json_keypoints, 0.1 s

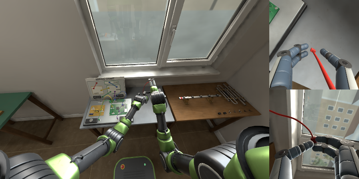R 641 -181 1169, 100 1 0, 0 25 97, 0, tips 0 -10 129, 12 12 131, -12 2 128. L 642 -129 852, 31 5 -95, 49 -86 12, 32, tips 0 25 145, 12 -24 147, -12 -24 146. Base. Camera 113 -7 1668, 67 -5 -74, -7 -100 0
{"right": {"points": [521.2, -181.9, 1169.0, 641.2, -183.4, 1159.6, 641.1, -178.3, 1178.9], "thumb": [0.0, -9.9, 129.3], "index": [11.5, 11.6, 130.6], "middle": [-11.5, 2.0, 127.6]}, "left": {"points": [605.4, -134.3, 966.3, 655.0, -151.0, 855.3, 629.6, -106.6, 849.2], "thumb": [0.0, 25.0, 145.2], "index": [11.5, -23.5, 146.6], "middle": [-11.5, -23.6, 146.3]}, "base": [0.0, 0.0, 0.000]}

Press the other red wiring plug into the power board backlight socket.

{"right": {"points": [521.3, -182.2, 1168.8, 641.4, -183.6, 1159.4, 641.3, -178.5, 1178.8], "thumb": [0.0, -3.5, 125.7], "index": [11.5, 2.1, 125.2], "middle": [-11.5, 1.6, 127.3]}, "left": {"points": [605.7, -133.8, 966.4, 655.2, -150.6, 855.3, 629.6, -106.1, 849.2], "index": [11.5, -24.0, 146.6], "middle": [-11.5, -23.7, 146.2]}, "base": [0.0, -0.2, 0.000]}
